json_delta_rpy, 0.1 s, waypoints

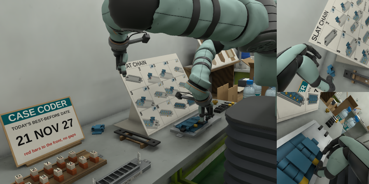R 285 2 20, 1 0 -100, 1 -100 0, 11, tips 13 23 91, 14 56 92, 6 37 62. L 463 268 242, -1 0 -100, -82 57 0, 35, tips 13 -7 93, 12 -72 94, 5 -36 62. Base. Camera -141 850 395, 66 -71 -25, -74 -67 -5

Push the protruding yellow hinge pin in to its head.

{"right": {"position": {"x": 5.9, "y": -21.5, "z": 36.6}, "rotation": {"roll": 0.1, "pitch": -0.8, "yaw": 0.3}, "grip": 0.14, "thumb": {"thumb_x": 1.0, "thumb_y": -0.4, "thumb_z": 0.0}, "index": {"index_x": 0.0, "index_y": -0.5, "index_z": -0.1}, "middle": {"middle_x": 0.0, "middle_y": 0.0, "middle_z": 0.1}}, "left": {"position": {"x": 7.2, "y": 6.7, "z": -9.9}, "rotation": {"roll": -0.3, "pitch": -0.3, "yaw": 0.0}, "grip": 0.50, "thumb": {"thumb_x": 0.0, "thumb_y": 4.1, "thumb_z": 5.0}, "index": {"index_x": 0.1, "index_y": -4.6, "index_z": 6.1}, "middle": {"middle_x": 0.0, "middle_y": 0.0, "middle_z": 0.1}}, "base": {"forward": -0.1, "left": 0.0, "turn_left": 0.0}}
